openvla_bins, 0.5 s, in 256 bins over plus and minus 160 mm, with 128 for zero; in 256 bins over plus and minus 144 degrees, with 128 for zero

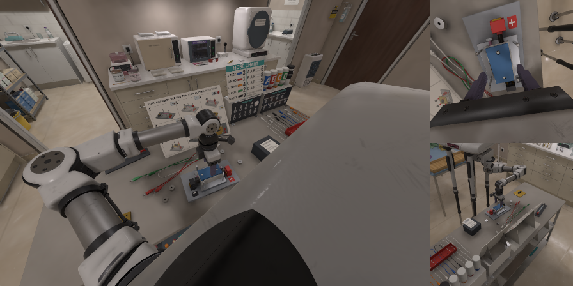R -23 96 605, 0 72 69, 41 63 -66, 65. Base. Camera 598, 0 -72 -69

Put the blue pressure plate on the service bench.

128 146 144 128 128 128 152 128 128 128
